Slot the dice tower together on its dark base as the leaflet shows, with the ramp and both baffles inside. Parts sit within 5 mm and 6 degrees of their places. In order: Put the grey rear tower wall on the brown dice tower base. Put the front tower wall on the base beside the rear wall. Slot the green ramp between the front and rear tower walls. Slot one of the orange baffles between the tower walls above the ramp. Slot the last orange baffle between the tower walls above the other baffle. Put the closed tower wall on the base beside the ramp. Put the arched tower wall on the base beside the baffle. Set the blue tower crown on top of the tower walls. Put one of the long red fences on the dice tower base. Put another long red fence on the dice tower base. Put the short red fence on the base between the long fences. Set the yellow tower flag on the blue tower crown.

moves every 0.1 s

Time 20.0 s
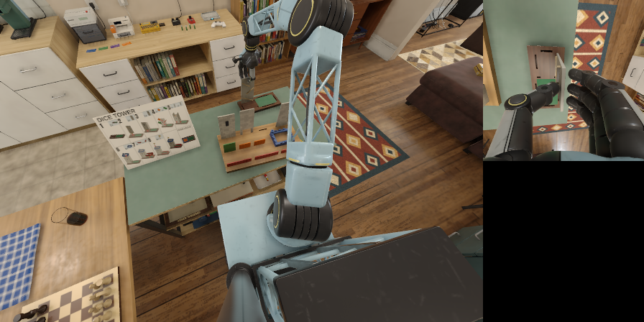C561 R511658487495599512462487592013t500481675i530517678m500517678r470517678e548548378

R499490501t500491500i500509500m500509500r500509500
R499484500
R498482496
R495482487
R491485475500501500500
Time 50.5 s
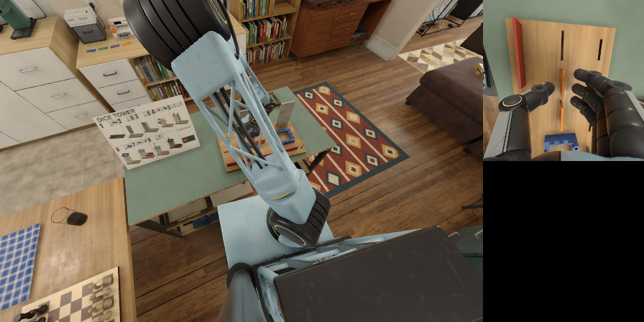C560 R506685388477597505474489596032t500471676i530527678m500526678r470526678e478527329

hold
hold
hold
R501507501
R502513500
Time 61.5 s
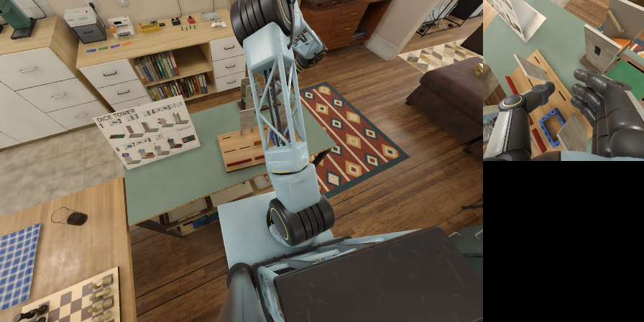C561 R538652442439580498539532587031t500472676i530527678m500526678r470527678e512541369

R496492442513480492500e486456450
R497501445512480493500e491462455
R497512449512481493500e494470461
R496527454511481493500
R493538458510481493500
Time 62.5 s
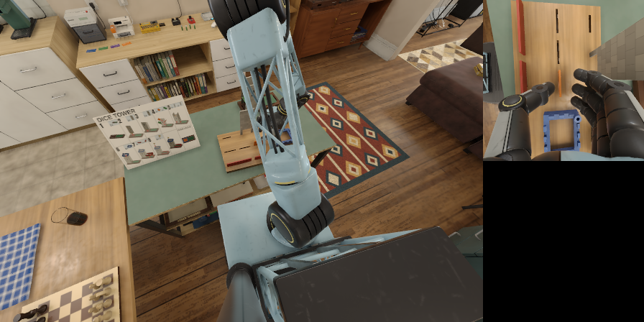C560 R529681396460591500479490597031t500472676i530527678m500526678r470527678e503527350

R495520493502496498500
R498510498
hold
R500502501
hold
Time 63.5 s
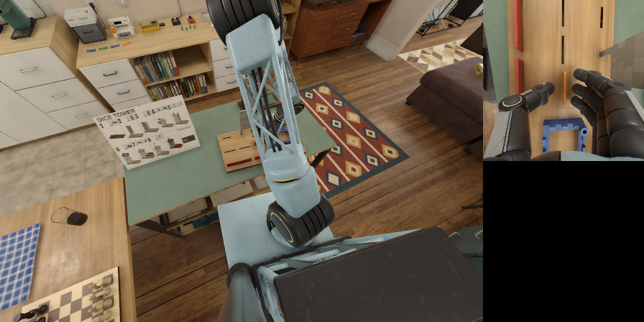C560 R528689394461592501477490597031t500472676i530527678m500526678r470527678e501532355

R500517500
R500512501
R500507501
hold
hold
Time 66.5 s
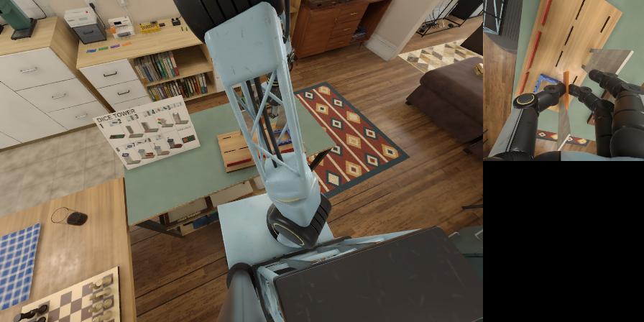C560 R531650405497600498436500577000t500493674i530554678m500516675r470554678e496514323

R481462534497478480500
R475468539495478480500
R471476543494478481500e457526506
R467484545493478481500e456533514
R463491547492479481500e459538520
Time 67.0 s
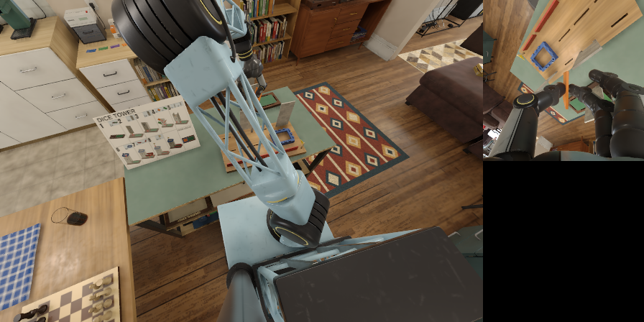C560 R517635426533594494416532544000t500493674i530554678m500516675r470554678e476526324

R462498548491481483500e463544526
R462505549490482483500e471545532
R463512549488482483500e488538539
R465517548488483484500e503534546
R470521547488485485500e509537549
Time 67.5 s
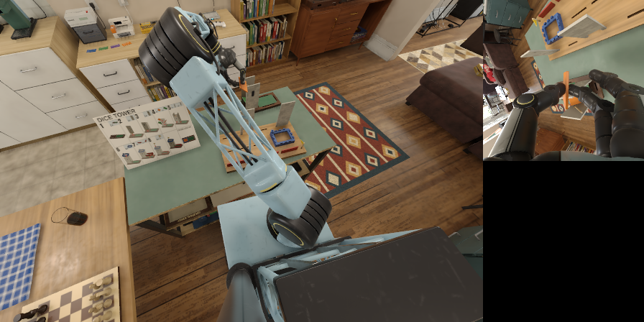C560 R498638451562578492422563507000t500493674i530554678m500516675r470554678e466548345

R473523546487486486500e511543550
R479526543487487487500e511547547
R488527537489489489500e510547540
R497523526493493493500e506534525
R502517515496496496500e503518512
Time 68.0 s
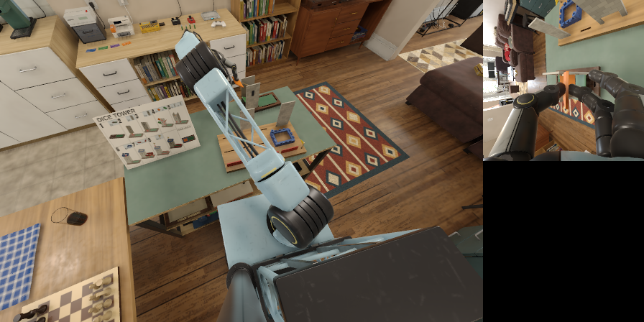C561 R492648469577563491437575481000t500493674i530554678m500516675r470554678e471574369

R503509507e501504503
hold
hold
hold
hold
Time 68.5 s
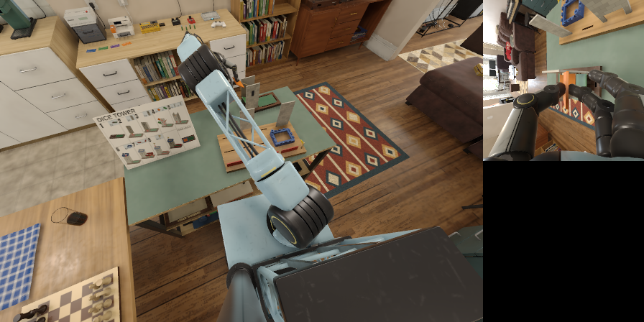C560 R492649470578562491438575480000t500493674i530554678m500516675r470554678e472576371

hold
hold
R501504502501499497500
R503505502501498495500
R504506503
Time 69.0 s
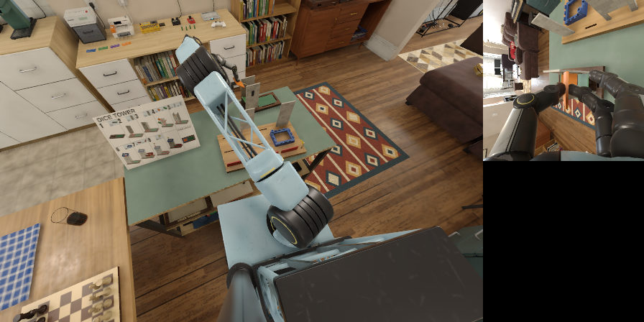C560 R493650470581559493441578479000t500493674i530554678m500516675r470554678e470577370

R506506504
R507507504
R505507504
R506507504
R508508505
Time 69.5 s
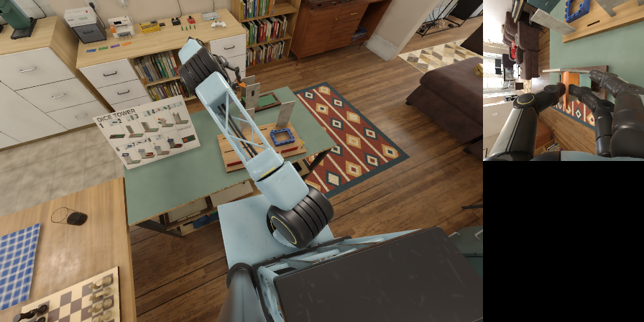C560 R497653471581559493441578479000t500493674i530554678m500516675r470554678e471578371

R510510505
R511511506
R511511506
R511511506
R511511506
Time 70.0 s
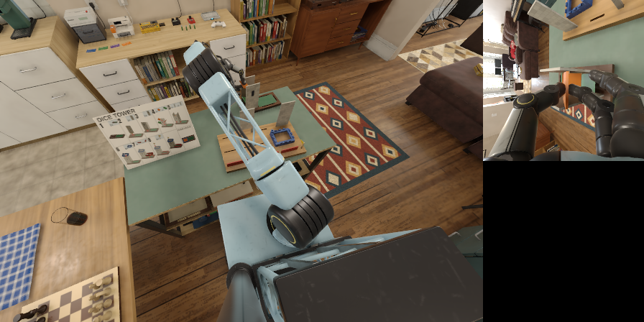C560 R502657474581559493441578479000t500493674i530554678m500516675r470554678e473580374

R510511506
R508509505
R506507504
R504505503
R503504502
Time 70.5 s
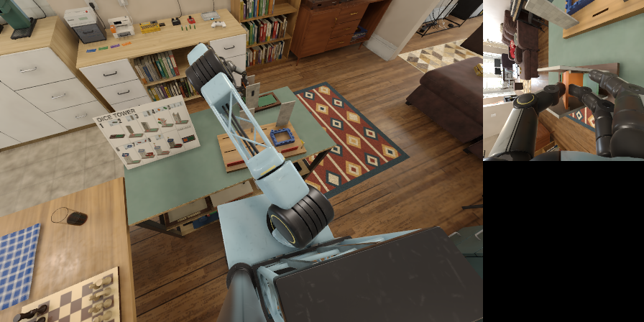C560 R506661475581559493441578479000t500493674i530554678m500516675r470554678e475582375

hold
R500502502
hold
hold
Rt500495500m500504499
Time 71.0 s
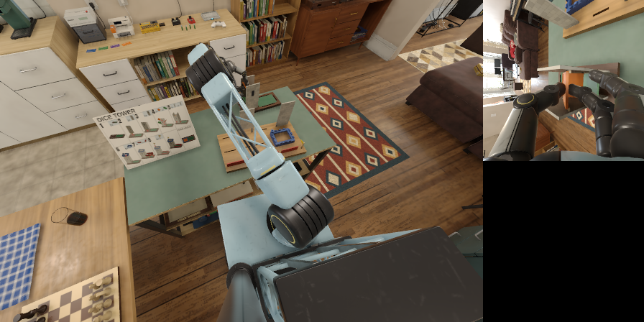C560 R507661476581559493441578479000t500493674i530554678m500516675r470554678e475582376

Rt500491500m500508498
Rt500488500
Rt500492500m500509499
Rt500501500m500505501
Rt500505500m500502502
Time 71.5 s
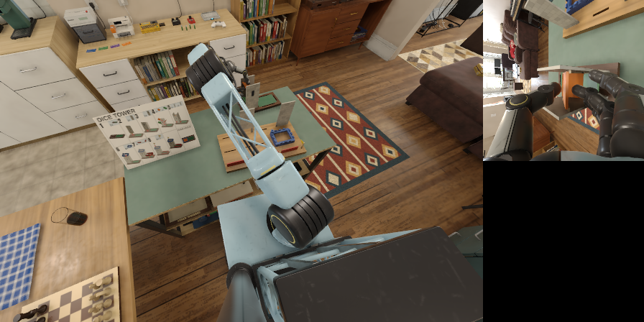C560 R507661476581559493441578479018t500485674i530554678m500526673r470554678e475582376

Rt500506500
hold
Rm500499500
hold
hold
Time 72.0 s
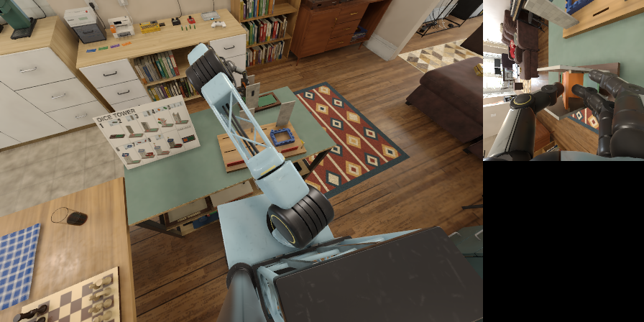C560 R507661476581559493441578479013t500489674i530554678m500526675r470554678e475582376

R495498499t500482502i500496500m500503504r500497500
R489494497i500493500m500502504r500493500
R485490495501500500500t500485501i500490500m500500502r500490500
R484487495502501501500i500489500r500489500
R484480494505504504500i500489500r500489500
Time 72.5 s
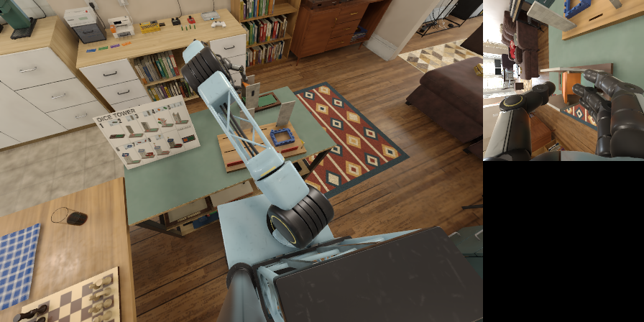C560 R500655473580560494440578482032t500472676i530543678m500527678r470543678e473579373

R487475492510507507500i500489500r500489500e496467481
R498473485515511510500i500488500r500489500e492455469
R509475478518514514500i500488500r500488500e490447458
R522479474519517516500t500503499i500501500m500498500r500499499e492446454
R530484473519518516500t500499500i500501500m500500501r500499500e499448456
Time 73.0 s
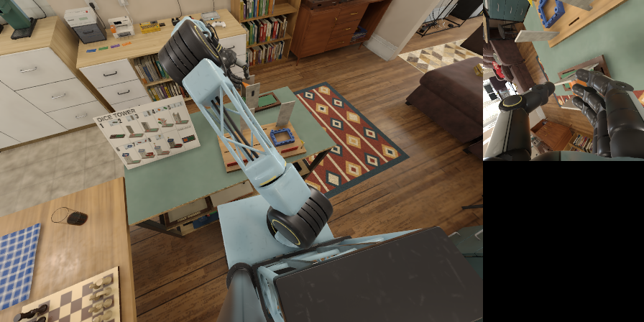C560 R504643462563578498424562522031t500472676i530531678m500526678r470531678e469558357

R538489472518519516500t500499500i500497500r500497500e512447461
R544493471517521517500t500503499i500496499m500499499r500497499e525445465
R549496471516522518500t500509498i500494499m500496499r500495499e534447470
R551499472514522518500t500499500i500498500m500500499r500498500e539452474
R552502474512522518500m500501501e544458480
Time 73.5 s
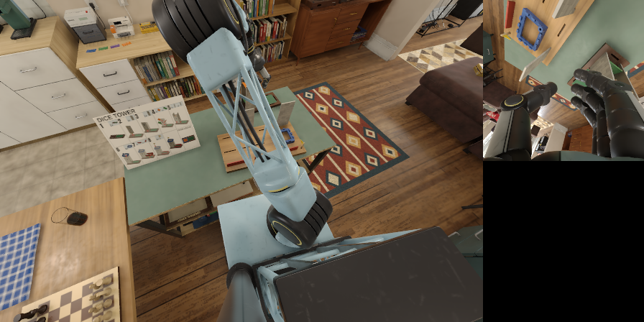C560 R529640446535594505428523566027t500475675i530527678m500525678r470527678e482532341

R553504475510522518500e547463484
R555507477509523519500m500501500e550469489
R555509480508523519500e552474493
R552510484506521518500e549481498
R546510487504519516500
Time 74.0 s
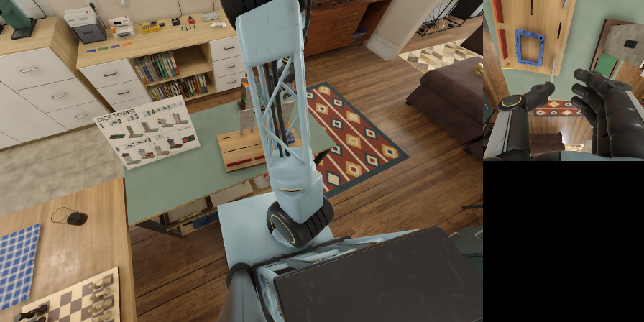C560 R557644434505599511460492591032t500471675i530527678m500526678r470527678e507518338

R534510492502515513500
R521510497501509508500
R509508500501504504500
hold
hold
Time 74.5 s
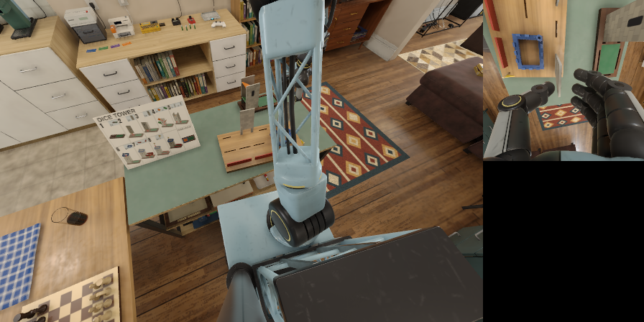C560 R565647432496599514472486595032t500471675i530527678m500526678r470527678e518517341

R501501501
hold
hold
hold
R500507501t500501500i500498500m500498500r500498500
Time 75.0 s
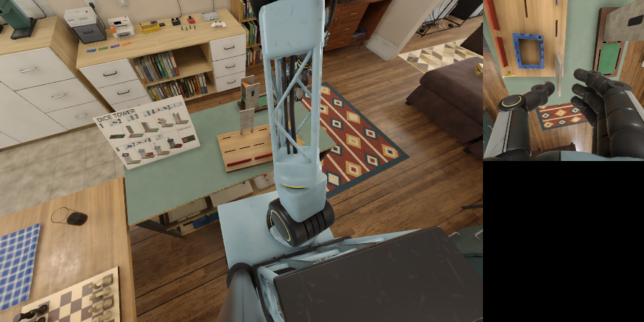C560 R565647432496599514472486595032t500471675i530527678m500526678r470527678e518517341

R501513501t500504500i500495500m500496500r500495500
R502519501499501500500m500496500
R501521501t500504500i500495500m500496500r500495500
R500518502t500504500i500495500m500496500r500495500
R500513501i500495500m500496500r500495500
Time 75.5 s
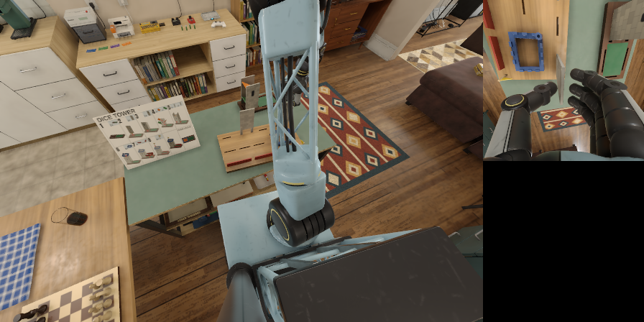C561 R566656432496599513473487595021t500477675i530520678m500520678r470520678e518520346

R500507501t500504500i500495500m500496500r500495500
Ri500495500m500496500r500495500
Rt500504500i500495500m500496500r500495500
Ri500495500m500496500r500495500
Rt500504500i500495500m500496500r500495500
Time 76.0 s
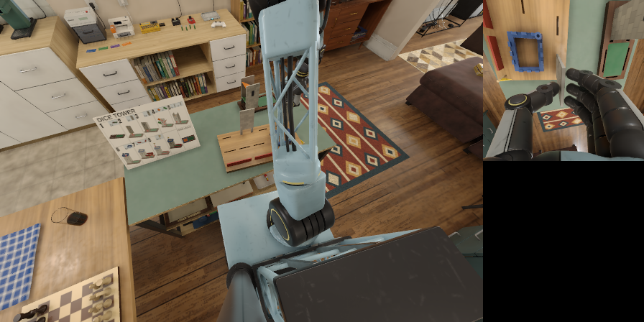C560 R566657432496599513473487595010t500481675i530512678m500515678r470512678e518520346

Ri500495500m500496500r500495500
Rt500504501i500495500m500496500r500495500
Rt500499500m500496500
Rt500499500i500500499m500496500r500500499
Rt500506498i500496498m500498499r500496498
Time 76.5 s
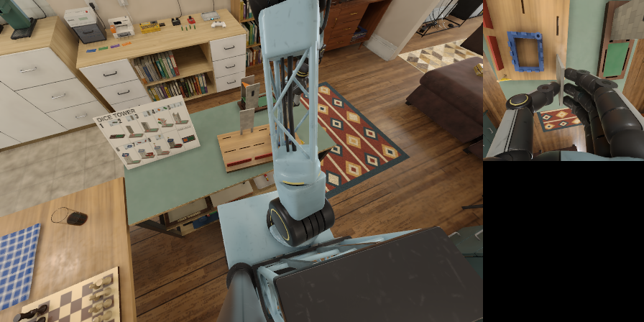C560 R566656432496599513473487595004t500482676i530509678m500509678r470509678e518520346

Rt500518492i500491496m500494496r500491496
Rt500528486i500486494m500488494r500485494
R500501501t500530484i500484493m500486494r500484493
R500496501r500484493
R500489501t500528485
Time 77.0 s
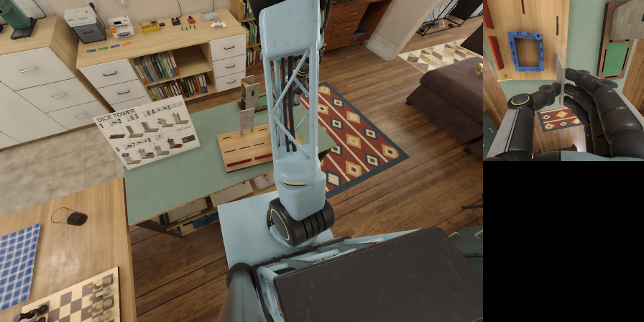C561 R566655432496599513473487595000t500485675i530508678m500508677r470508678e518520346

R499484501i500484493e498492487
R498482502500499499500e497492486
R492483504500494499500e499491486
R484485505499489499500
R470488506498482499500
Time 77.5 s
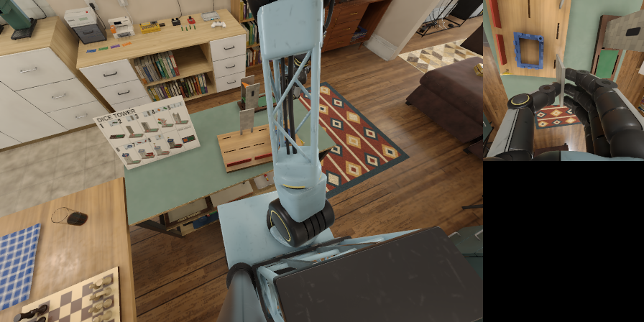C560 R560646433496599512462487592000t500485675i530508678m500508677r470508678e517517341

R457489507498477499500
R450491507499475499500
R446493507499473499500e491496489
R445496508498472499500e490499493
R445498509498473500500e491501496
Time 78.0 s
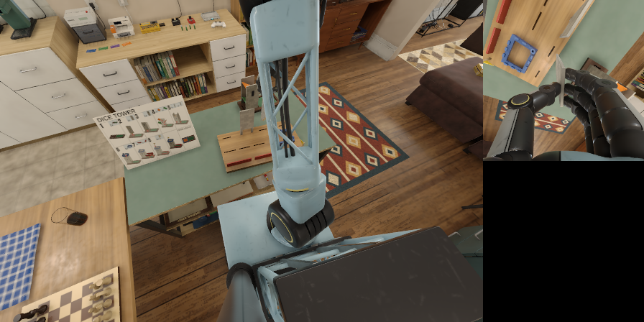C560 R533641437494600506422491562000t500485675i530508678m500508677r470508678e513515336

R447499511499473501500e492502500
R447501513499472501500
R449503518499471501500
R453504522499470502500
R460506528500470502500
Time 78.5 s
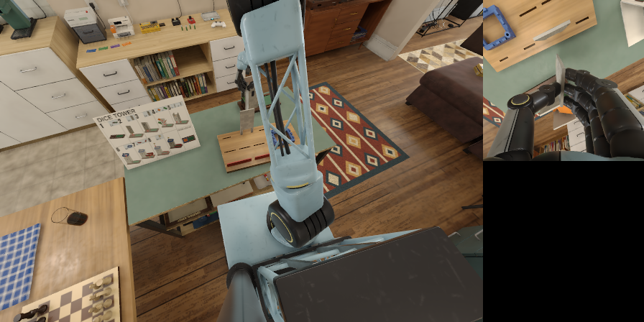C560 R505641446491600500401491512000t500485675i530508678m500508677r470508678e507521342

R467508534500471503500
R479510540500473503500e500524532
R492512543500476503500e503527534
R503513543501481503500
R511513539501486502500
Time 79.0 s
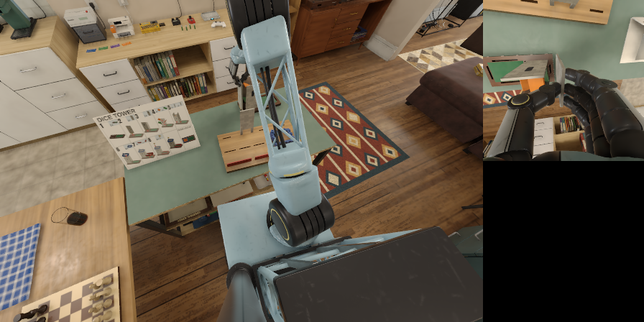C561 R499646467488599495406487468000t500485675i530508678m500508677r470508678e508536362

R513511528501491502500
R509509517
R504505508501499501500
hold
hold
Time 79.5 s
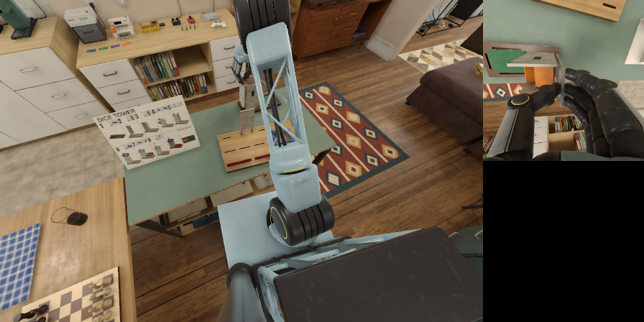C561 R502649473487599495408486462000t500485675i530508678m500508677r470508678e511542369

hold
hold
hold
hold
hold
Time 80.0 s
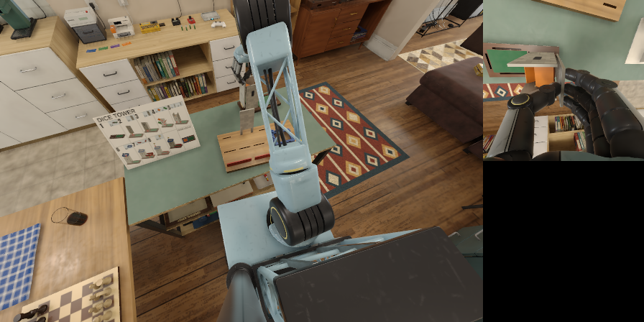C560 R502649473487599495408486463000t500485675i530508678m500508677r470508678e511542369

hold
R501502502
R502504502
R503505503
R502506503
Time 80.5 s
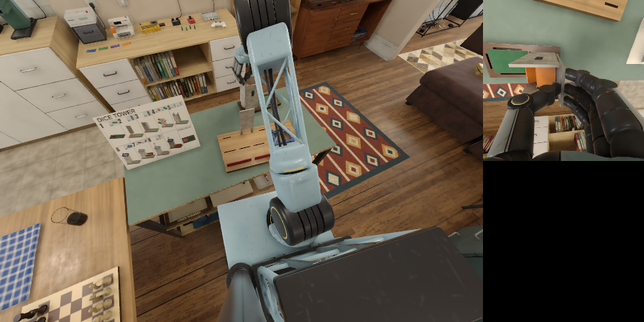C560 R503650473487599495408486463000t500485675i530508678m500508677r470508678e511542369

R501507502
R500507501
R500506501
R500506501
R499506501
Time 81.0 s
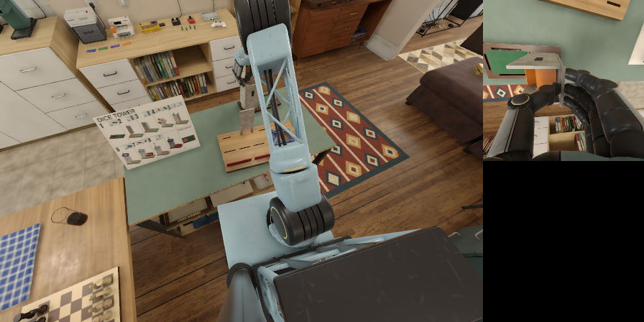C560 R503652473487599495408486463000t500485675i530508678m500508677r470508678e511543370

R499505501
R500505502
R500506502
R500506501
R500504501
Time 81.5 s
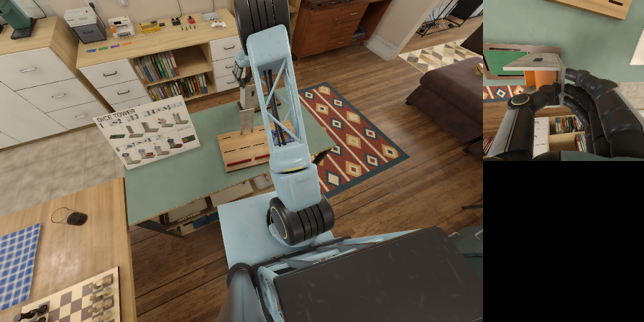C561 R503655473487599495408486463000t500485675i530508678m500508677r470508678e511544371

hold
hold
Rt500525487i500485493m500488494r500485493
Rt500512495i500493497m500495498r500493497
Rt500499500i500500501m500500501r500500501
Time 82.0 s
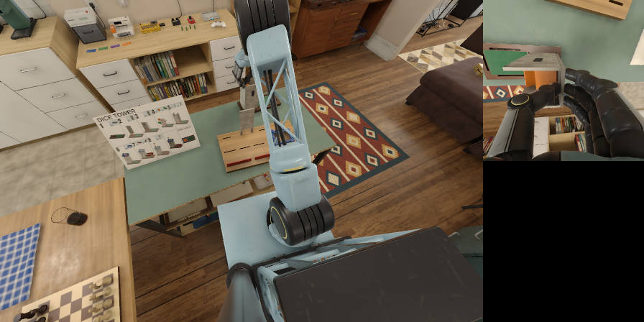C560 R503655473487599495408486463001t500484675i530508678m500509677r470508678e511544371

Ri500501500m500501500r500501500
hold
R500502501t500500499i500501499m500501499r500501499
Rt500499499i500502499m500502499r500502499
Rt500497500i500503500m500503500r500503500
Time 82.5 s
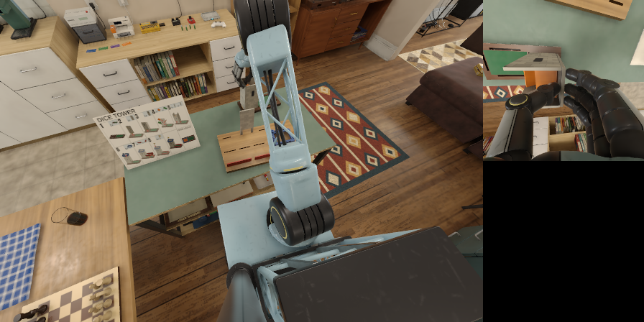C560 R503655473487599495408486463006t500482675i530511678m500511677r470511678e511544371

Rt500497500
Ri500503500m500504500r500503500
Rt500499500i500504500m500504500r500505500
Rt500501501i500504500m500503501
Rm500502501
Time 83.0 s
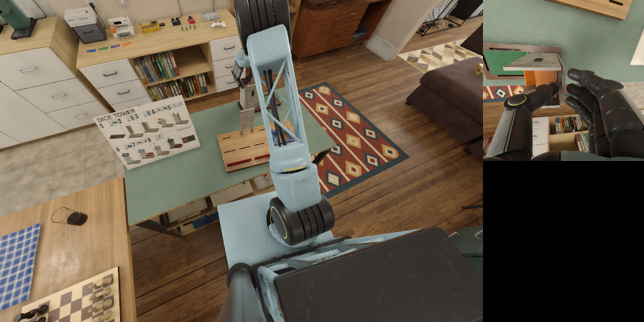C560 R503655473487599495408486463013t500480676i530516678m500516678r470516678e511544371

hold
hold
R499495501t500499500i500501500m500501500r500501500
R499489501t500496500i500504500m500505500r500504500
R500483501t500493500i500508500m500508500r500508500
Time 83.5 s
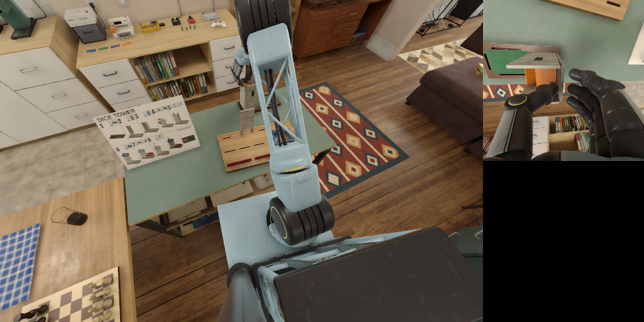C560 R503651473487599495408486463017t500479676i530519678m500519678r470519678e512543370

R500482500500502499500t500492500i500509500m500509500r500508500e498489490
R500483493499508499500i500506500r500506500e495485484
R500484485499514499500e494479478
R503485476500522498500
R504488467500529497500
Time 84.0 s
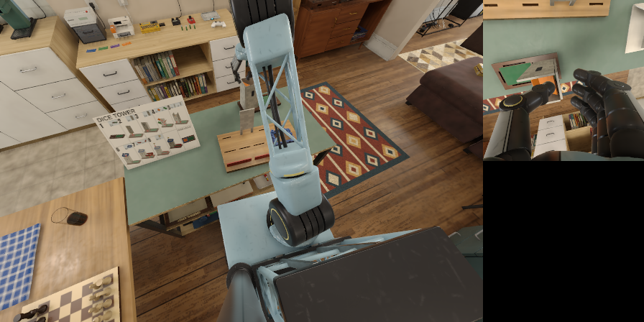C561 R504641465488599499401488488031t500472676i530526678m500527678r470526678e509535361

R503492461499533497500
R504496459499534498500
R505499458500534498500e490472455
R505501458500534498500e490475456
R504504458500534499500e493477458
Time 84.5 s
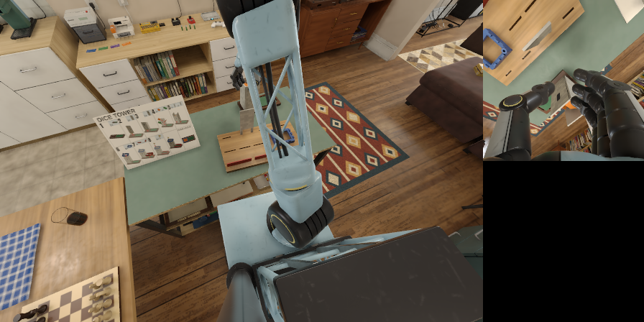C560 R507639442492600506414490550032t500472676i530526678m500527678r470526678e504520339

R505507460500535499500
R505509461500535500500
R503510463501534500500
R503512469501531501500
R502514475500526501500e495493477
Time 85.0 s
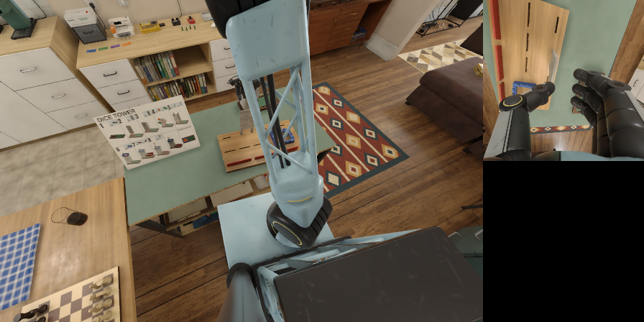C560 R509644422495599512460487591032t500472676i530526678m500527678r470527678e502511321

R501514485500517500500e494497486
R500512493500509500500e496499492
R500507498500504500500e499499496
hold
R500502501
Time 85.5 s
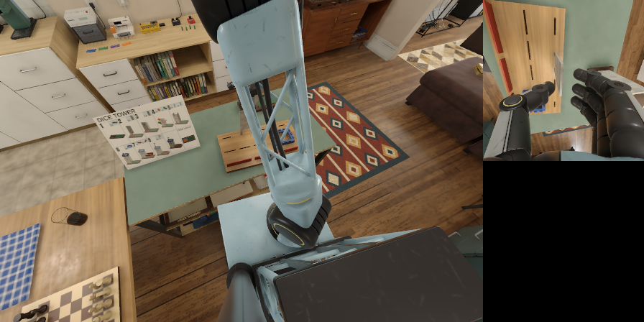C560 R509648418496599513473487595032t500472676i530526678m500527678r470527678e499511318

hold
hold
hold
R499507501t500504500i500497500m500497500r500497500
R499514502t500506500i500495500m500495500r500495500
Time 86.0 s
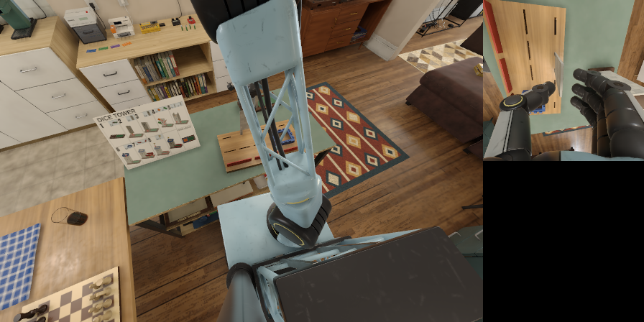C560 R509649418497599513472487595029t500473676i530525678m500525678r470525678e499512319

R499520502
R499521502t500506500i500495500m500495500r500495500
R499518501t500506500i500495500m500495500r500495500
R499513501t500506500i500495500m500495500r500495500
R500507501t500506500i500495500m500495500r500495500
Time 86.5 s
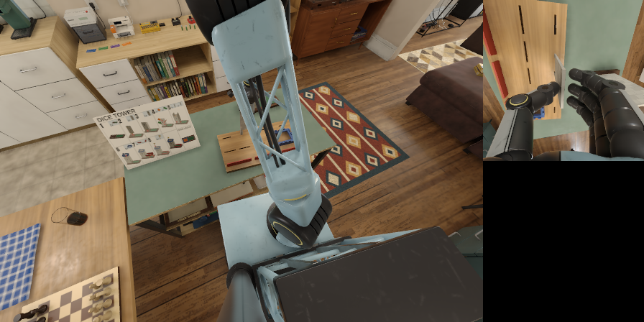C560 R509658419497599513473487595013t500482676i530517678m500518678r470518678e497515324

R500503501t500506500i500495500m500495500r500495500
Rt500506500i500495500m500495500r500495500
Rt500506500i500495500m500495500r500495500
Rt500501500i500495500m500495500r500495500
Rt500506497i500497499m500497499r500497499
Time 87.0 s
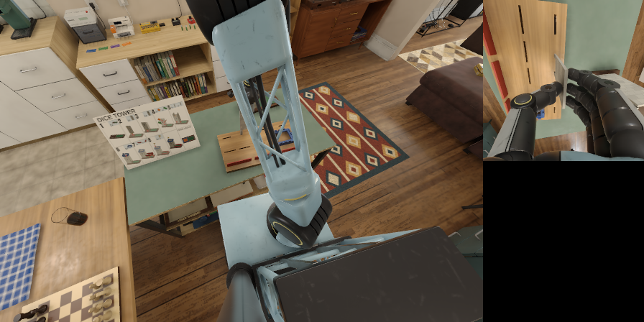C560 R509658419497599513473487595003t500486677i530512679m500512679r470512679e497515324

Rt500518491i500492496m500492496r500492496
Rt500529484i500487493m500487493r500487493
Rt500531482i500485493m500485493r500485493
Ri500484493
Rt500529483
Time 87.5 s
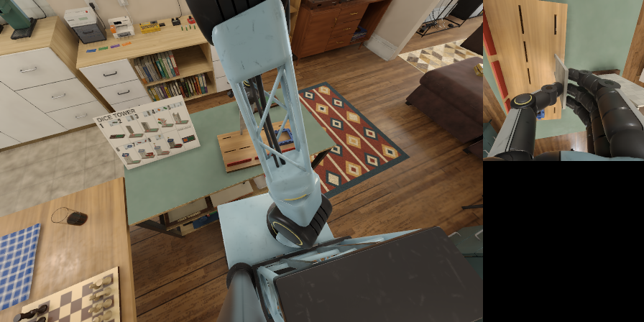C560 R509658419497599513473487595000t500489675i530512678m500512677r470512678e497515324

hold
R500501501
R500495501
R500489501
R500484501
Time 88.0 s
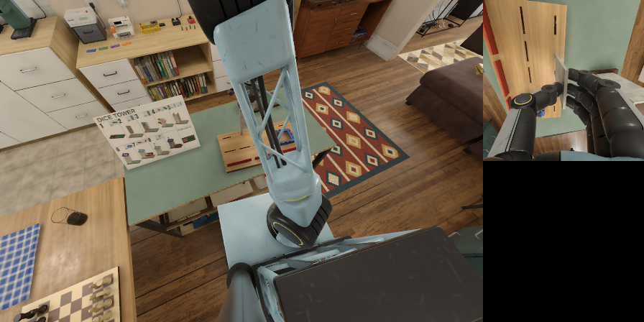C560 R509654418497599513473487595000t500489675i530512678m500512677r470512678e498514323

R501482503500501500500
R508481509499505500500e502496492
R516482517499510500500
R527485527498516500500
R536486534498520500500
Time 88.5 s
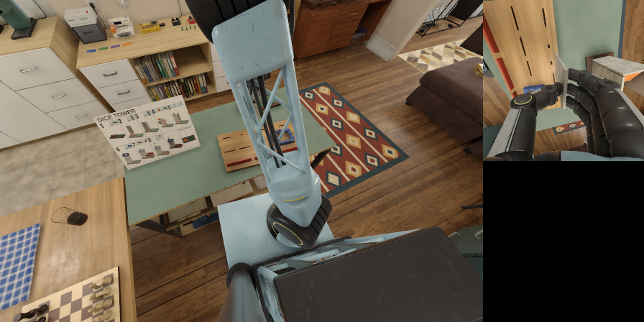C560 R518644427499599512491488599000t500489675i530512678m500512677r470512678e498514323

R541489539499523500500
R541492541499525500500e493520532
R539495544499526500500e491525537
R535498546499527500500
R530500546500529499500
